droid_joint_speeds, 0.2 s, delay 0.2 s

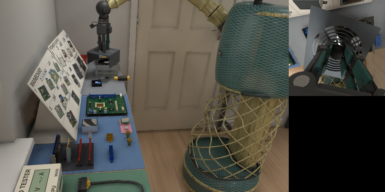R joints 126 18 32 79 -41 -63 55, 883 -173 206, -1 -1 -100, -44 -90 1, 28. Torso joints 578. Base. Camera 808 1332 638, -12 -88 -45, -99 10 7

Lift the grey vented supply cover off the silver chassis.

[0.00, -0.39, -0.18, -0.18, 0.42, 0.08, 1.15, 1.00, 0.000, 0.000, 0.000, 0.00]
